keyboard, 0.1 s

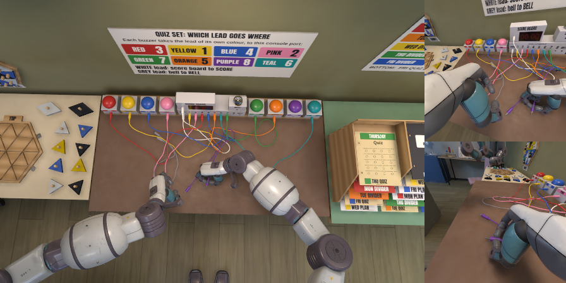R -17 1234 75, -14 90 -42, -94 0 33, 0, tips 24 43 133, 27 68 135, 9 56 78. L -151 1072 41, 36 93 -1, 51 -20 -84, 10, tips 24 -36 133, 26 -80 135, 9 -55 93. Base. Camera 1236, 1 98 22, 100 -1 0

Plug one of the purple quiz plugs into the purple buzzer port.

R> r7 thumb 0 -4 2 index -1 3 2
